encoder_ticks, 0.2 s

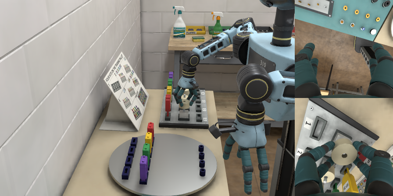R joints 84 120 -110 132 75 -63 0, 262 -435 98, 11 4 -99, 96 25 12, 34, tips 19 -25 130, 19 25 131, -19 25 131, -19 -25 131. L joints 25 109 -12 110 -69 96 -75, 358 442 338, 0 0 -100, 0 -100 0, 112, tips 19 66 131, 19 -66 131, -19 -66 131, -19 66 131. Torso joints 797. Base. Camera 688 1088 843, -14 -90 -42, -99 16 -2
3002,3414,801,3554,2905,1333,2048,34,19,-25,130,19,25,131,-19,25,131,-19,-25,131,2327,3292,1910,3304,1267,3142,1199,112,19,66,131,19,-66,131,-19,-66,131,-19,66,131,797,0,0,2048

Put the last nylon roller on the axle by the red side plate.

2998,3407,789,3547,2896,1347,2050,19,18,-13,127,20,6,125,-18,6,125,-18,-6,125,2327,3293,1909,3304,1267,3142,1198,112,19,66,131,19,-66,131,-19,-66,131,-19,66,131,797,0,0,2048
